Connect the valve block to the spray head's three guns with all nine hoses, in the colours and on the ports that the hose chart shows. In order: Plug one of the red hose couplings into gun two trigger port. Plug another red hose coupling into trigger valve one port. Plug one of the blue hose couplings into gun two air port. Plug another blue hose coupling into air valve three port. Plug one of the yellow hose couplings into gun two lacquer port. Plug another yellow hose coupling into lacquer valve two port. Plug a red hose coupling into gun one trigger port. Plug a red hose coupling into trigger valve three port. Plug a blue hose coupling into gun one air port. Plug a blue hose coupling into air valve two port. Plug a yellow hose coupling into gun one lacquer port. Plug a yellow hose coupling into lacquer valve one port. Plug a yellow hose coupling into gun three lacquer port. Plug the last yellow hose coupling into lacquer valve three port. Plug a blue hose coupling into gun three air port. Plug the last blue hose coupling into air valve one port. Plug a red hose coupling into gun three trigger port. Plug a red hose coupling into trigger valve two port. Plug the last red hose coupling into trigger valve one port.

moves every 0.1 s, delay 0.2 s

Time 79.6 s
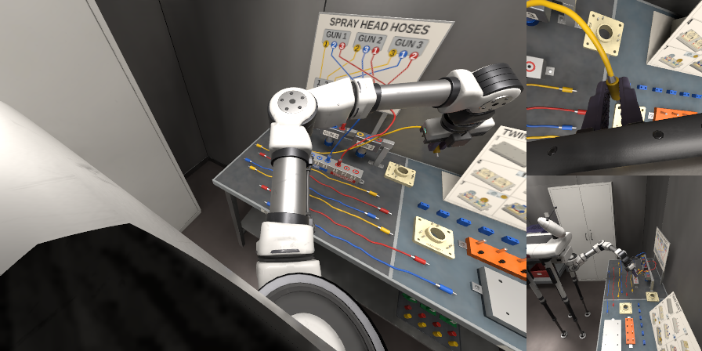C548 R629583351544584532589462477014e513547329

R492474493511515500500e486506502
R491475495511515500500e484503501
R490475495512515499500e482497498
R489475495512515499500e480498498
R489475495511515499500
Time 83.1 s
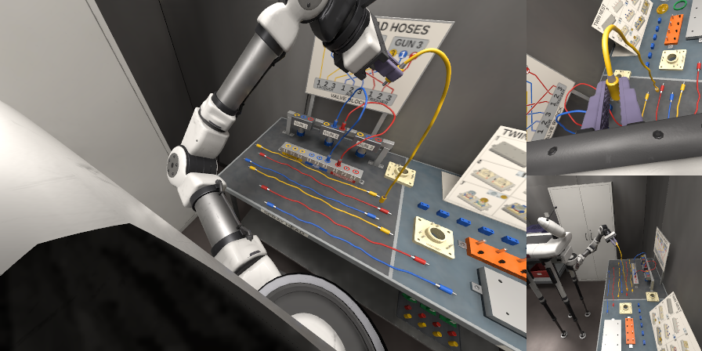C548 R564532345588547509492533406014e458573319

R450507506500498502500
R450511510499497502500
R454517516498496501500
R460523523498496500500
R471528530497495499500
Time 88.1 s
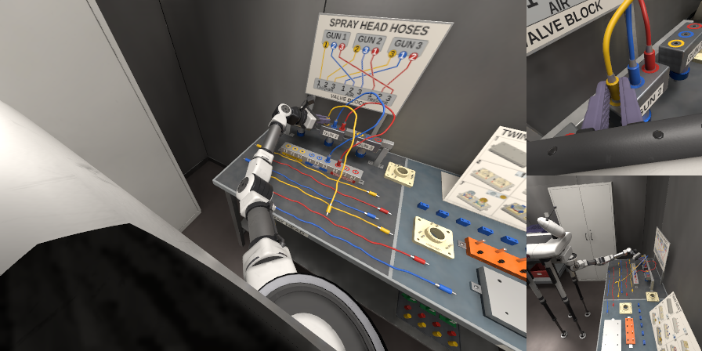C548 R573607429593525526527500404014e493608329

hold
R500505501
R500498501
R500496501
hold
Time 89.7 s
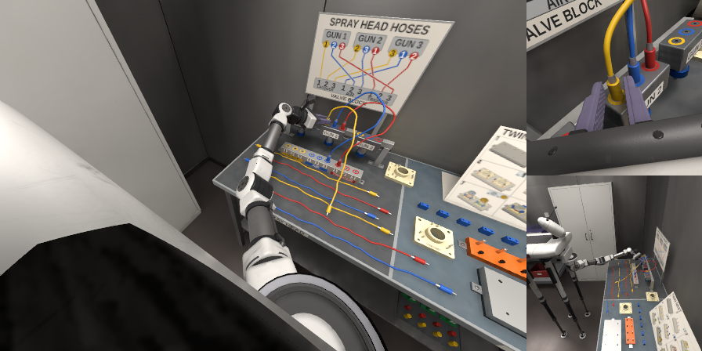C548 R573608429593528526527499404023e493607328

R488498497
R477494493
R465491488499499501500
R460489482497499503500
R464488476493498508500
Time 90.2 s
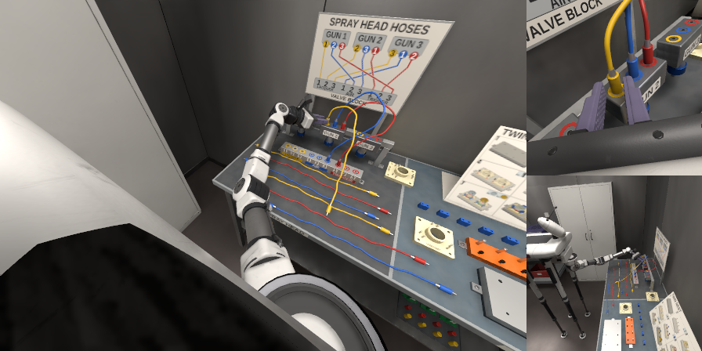C548 R568606427592528526527499404023e489609327

R474488471490497512500
R482490469488497513500e472488492
R485492468487496514500e477486494
R488493467487496514500
R490494464488496514500
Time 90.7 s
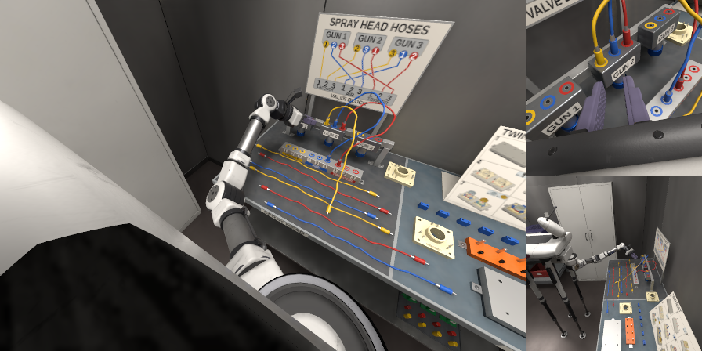C548 R552601414586544526533491406023e471608321

R492496460488496515500
R494498456488496515500
R497499453488496515500
R500501450489496515500
R502503447489497515500
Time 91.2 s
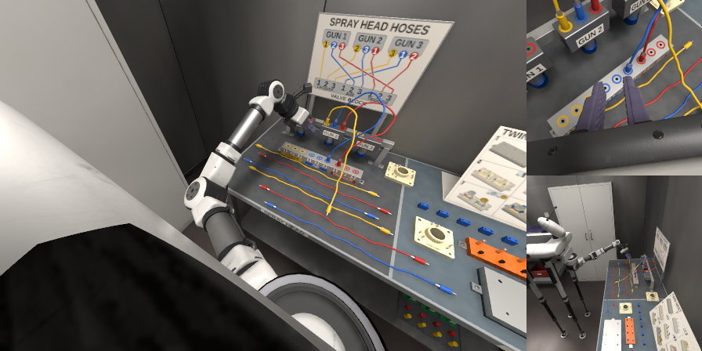C548 R547598394569570520544481412023e460599317

R503505446489497515500
R504508448490496516500
R506510450490496516500
R507513454489495516500
R507516459489495516500
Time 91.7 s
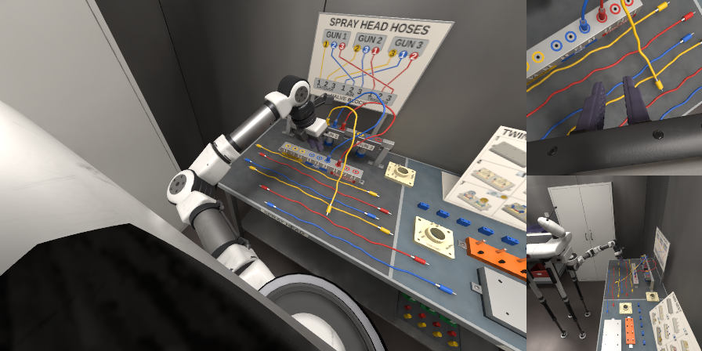C548 R548600367545589509557479420023e454589316

R507518464490495515500e511477509
R508520468490495515500e512475509
R508522473490494515500
R509524477490494515500e520480512
R509527480490494515500e523478512
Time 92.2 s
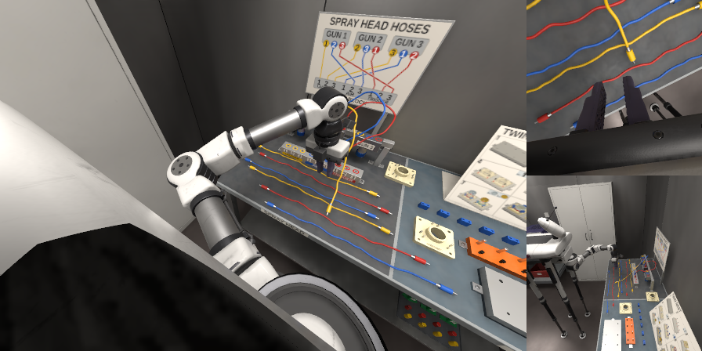C548 R551609345518598495570484430023e459578320

R509526482490494515500
R510528483490494514500
R511531485491494514500e531496513
R511535490492495513500e532495512
R512536496494496510500e531505511
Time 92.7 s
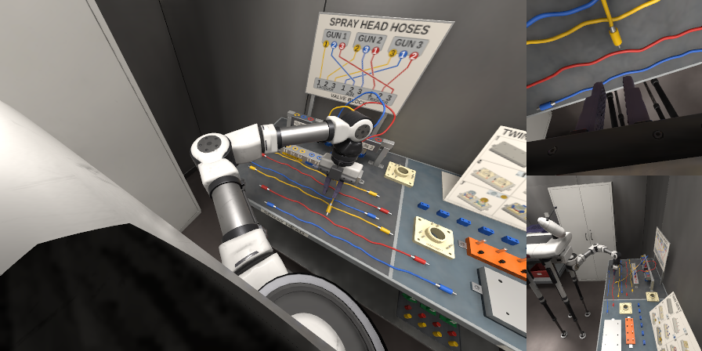C548 R556623334493597477580492441023e473571327

R510531502496497506500
R506523505
R503511504
R501503501
hold
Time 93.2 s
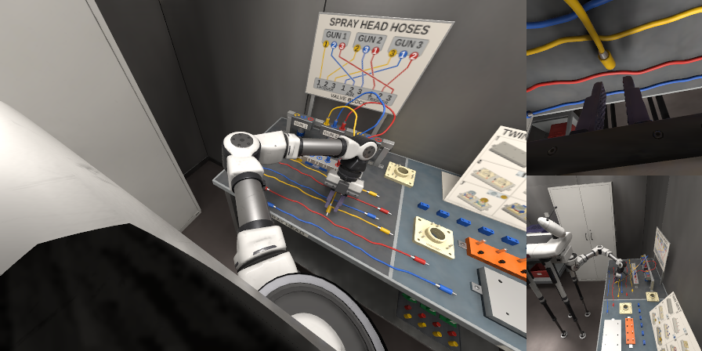C548 R561640333479592467585500447023e486574331

hold
R500500501503499498500
R500500501507499496500
R500501501510498494500
R500501501512498493500
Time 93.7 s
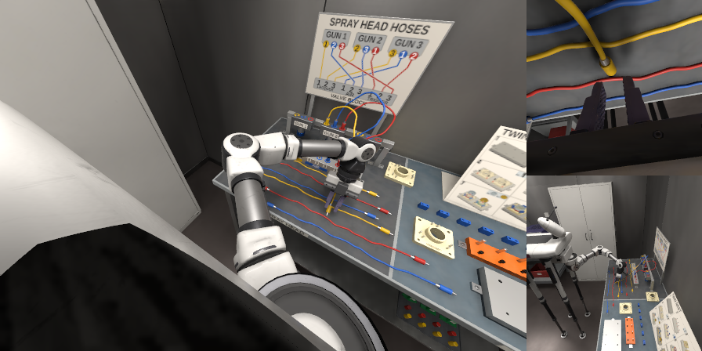C548 R562641333482594471585500448023e484574331

R500501502513498492500
R500502503514497492500
R501503503513497493500
R501504503511498494500
R502508504507499496500
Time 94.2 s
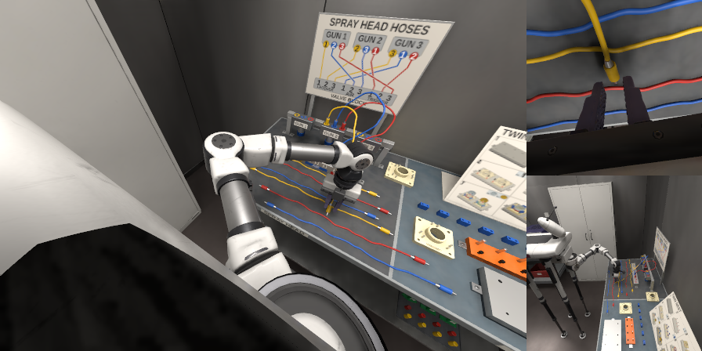C548 R562642334495600492587500451023e476572328

R502512505
R503514505
R502513504
R501507503
hold
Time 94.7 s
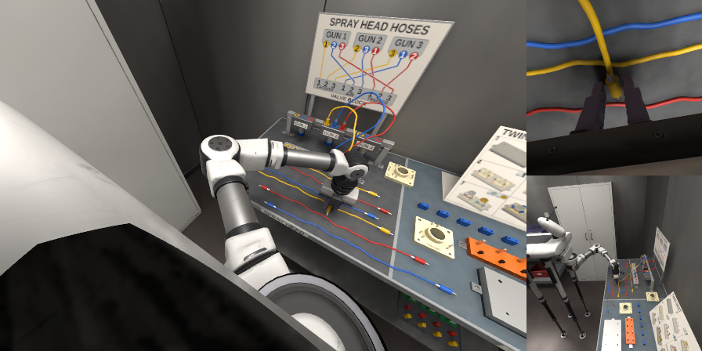C548 R563647336500600500588500453023e474573327

hold
R500500499500500500478
hold
R500500500
hold
hold
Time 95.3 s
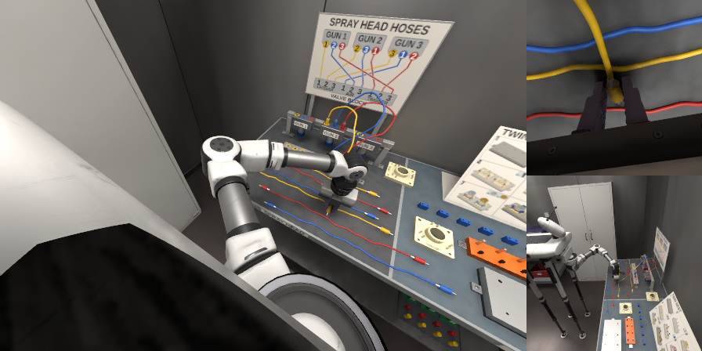C548 R563648337500600500588500453015e474574328

hold
R499488500501500500500
R498477502502500499500
R495471510507499496500
R491473519511498494500
R489478526514498492500
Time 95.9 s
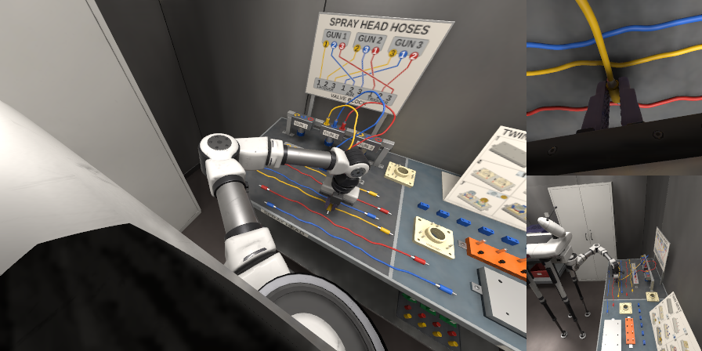C548 R563644337501600502588500453014e473571327

R489485529515498492500
R488489532516498492500
R487490535517499492500
R485490539517500492500
R484490541517500492500
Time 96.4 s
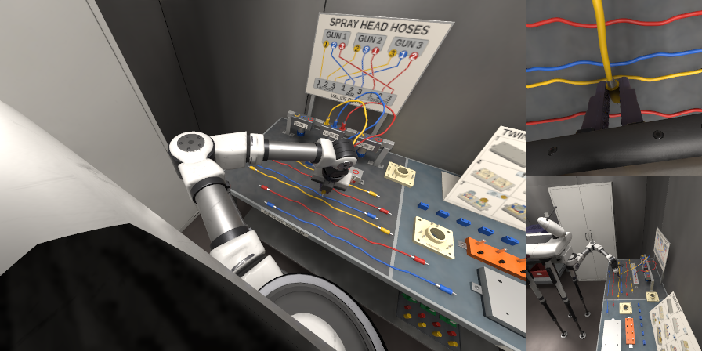C548 R557633351514595526590500456014e461566320

R482491544517501492500
R481492545516502492500
R480493543516502492500
R480494541517502492500
R480495537517503492500
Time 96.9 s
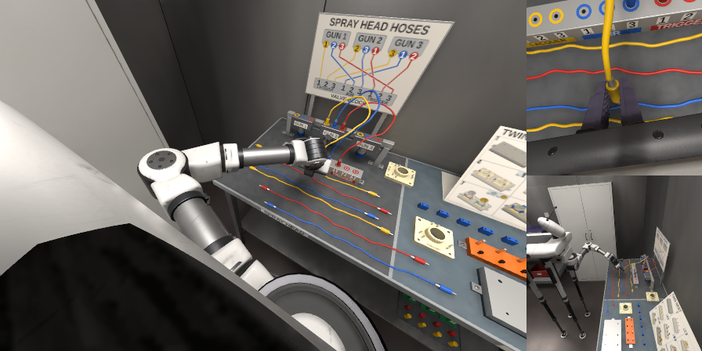C548 R547627376529578555589500454014e446573309

R480496534516503491500
R480498532515503491500
R482499532515503491500
R488500535514503491500
R495502537511502493500e506524502
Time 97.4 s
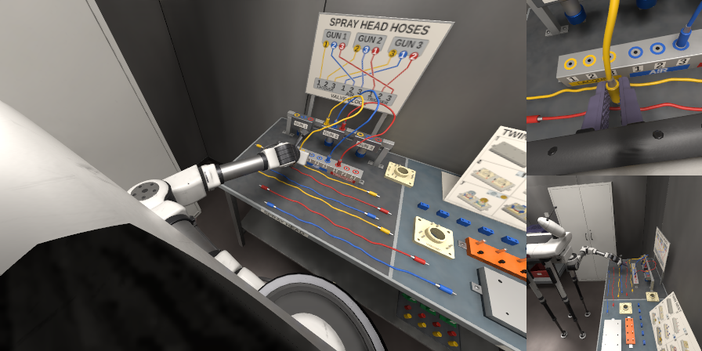C548 R538625393541556572587500450014e439586301

R506504536507501496500
R514505533503501498500
R515504526
R512503519
R507501510
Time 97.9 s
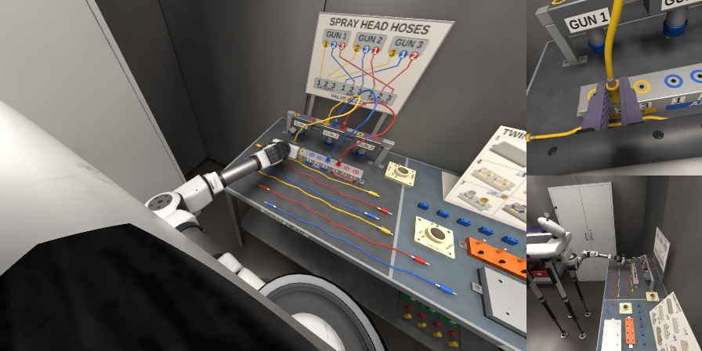C548 R538627413549539578584500446014e445596305

hold
hold
hold
R500506501
R500511502
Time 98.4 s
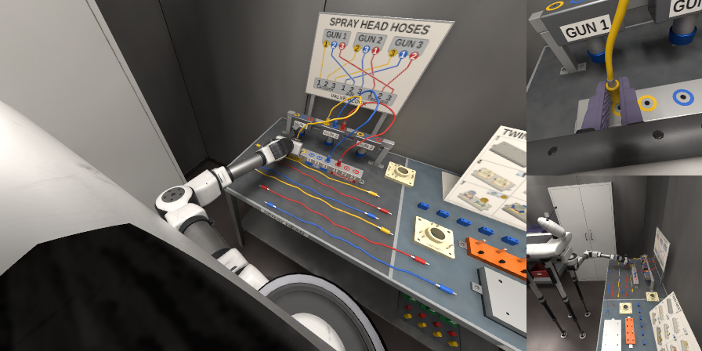C548 R540627417549539578584500447014e447597308

R500512501e502505500
R500509500
R500508500
R500508500
hold
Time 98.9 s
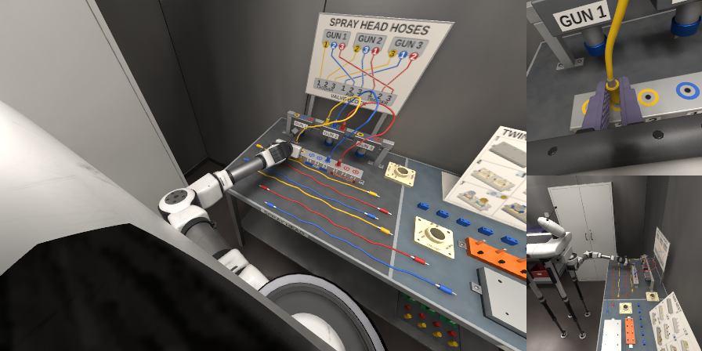C548 R540632417549538578584500446014e448599308

hold
hold
R500506500
R501509500
R501512500
R500514500
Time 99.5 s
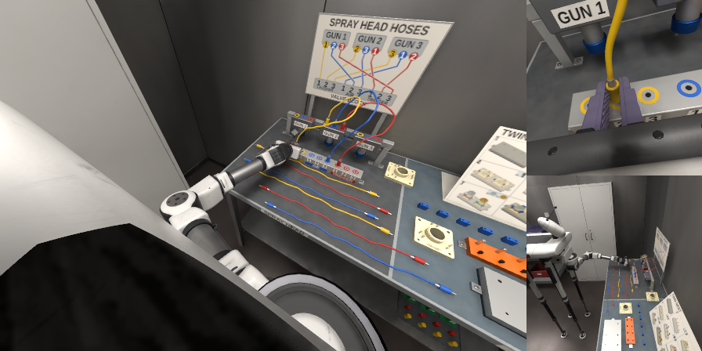C548 R540633418550538578584500446014e448602307

R500517500
R501517500
R501516500
hold
hold
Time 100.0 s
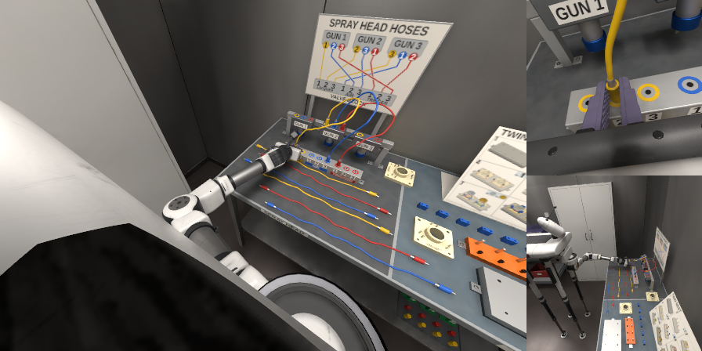C548 R541635418550536579584500446014e449605307

R501507500
R501499500
R501497500
hold
hold
